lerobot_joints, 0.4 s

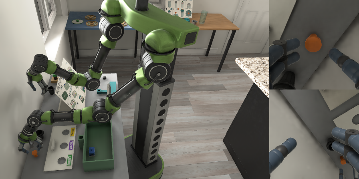R joints 4 18 116 -30 -103 -146, 551 -304 1043, 1 0 -100, -61 79 0, 53, tips 0 -36 145, 12 34 147, -12 34 147. L joints -26 36 53 -21 -54 -147, 687 -37 853, 0 0 -100, 100 1 0, 43, tips 0 31 146, 12 -29 147, -12 -29 147. Torso joints 658. Base. Camera 613 828 1916, -44 -63 -64, -85 53 6
{"right_j1.pos": 3.6, "right_j2.pos": 18.1, "right_j3.pos": 116.2, "right_j4.pos": -29.7, "right_j5.pos": -103.1, "right_j6.pos": -145.9, "right_grip.pos": 42, "right_thumb_x.pos": 0.0, "right_thumb_y.pos": -35.5, "right_thumb_z.pos": 145.3, "right_index_x.pos": 11.5, "right_index_y.pos": 34.4, "right_index_z.pos": 146.7, "right_middle_x.pos": -11.5, "right_middle_y.pos": 34.4, "right_middle_z.pos": 146.8, "left_j1.pos": -25.9, "left_j2.pos": 36.0, "left_j3.pos": 53.4, "left_j4.pos": -20.8, "left_j5.pos": -54.0, "left_j6.pos": -146.8, "left_grip.pos": 34, "left_thumb_x.pos": 0.0, "left_thumb_y.pos": 30.8, "left_thumb_z.pos": 145.7, "left_index_x.pos": 11.5, "left_index_y.pos": -28.9, "left_index_z.pos": 146.6, "left_middle_x.pos": -11.5, "left_middle_y.pos": -28.9, "left_middle_z.pos": 146.6, "t1.pos": 658.2, "forward.pos": 0.0, "left.pos": 0.0, "turn_left.pos": 0.0}

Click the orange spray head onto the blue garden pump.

{"right_j1.pos": 3.6, "right_j2.pos": 18.1, "right_j3.pos": 116.2, "right_j4.pos": -29.7, "right_j5.pos": -103.0, "right_j6.pos": -145.9, "right_grip.pos": 43, "right_thumb_x.pos": 0.0, "right_thumb_y.pos": -35.2, "right_thumb_z.pos": 145.3, "right_index_x.pos": 11.5, "right_index_y.pos": 34.3, "right_index_z.pos": 146.7, "right_middle_x.pos": -11.5, "right_middle_y.pos": 34.3, "right_middle_z.pos": 146.9, "left_j1.pos": -25.7, "left_j2.pos": 37.2, "left_j3.pos": 46.3, "left_j4.pos": -21.9, "left_j5.pos": -48.7, "left_j6.pos": -144.4, "left_grip.pos": 22, "left_thumb_x.pos": 0.0, "left_thumb_y.pos": 23.6, "left_thumb_z.pos": 145.7, "left_index_x.pos": 11.5, "left_index_y.pos": -21.4, "left_index_z.pos": 146.6, "left_middle_x.pos": -11.5, "left_middle_y.pos": -21.4, "left_middle_z.pos": 146.6, "t1.pos": 658.2, "forward.pos": -0.1, "left.pos": 0.0, "turn_left.pos": 0.0}
